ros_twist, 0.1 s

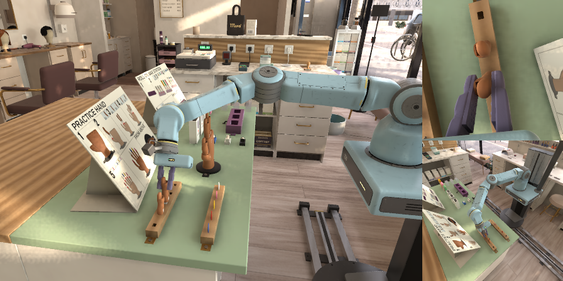R 738 222 79, 0 57 -82, 100 0 0, 17. Base. Camera 495 876 514, 14 -91 -40, -99 -16 0

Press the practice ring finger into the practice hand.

twist: {linear: {x: -0.004, y: -0.010, z: 0.086}, angular: {x: 0.00, y: 0.00, z: 0.00}}
gripper: {position: 0.000}
cmd_vel: {linear: {x: 0.000, y: 0.000}, angular: {z: 0.00}}
